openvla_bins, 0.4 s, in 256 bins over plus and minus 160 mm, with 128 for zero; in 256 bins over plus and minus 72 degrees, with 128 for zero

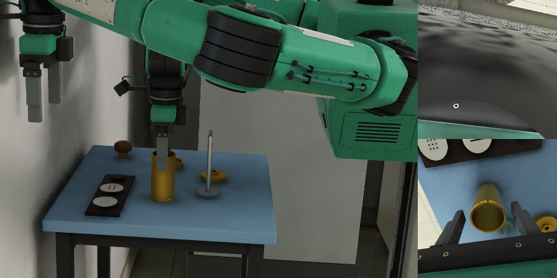R -93 41 1437, -4 95 29, 2 -29 96, 74. L -268 -56 1144, -4 95 30, 4 -30 95, 110. Camera 557, 4 -95 -30

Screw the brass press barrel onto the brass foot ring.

128 137 131 128 128 128 172 128 128 128 128 128 128 255
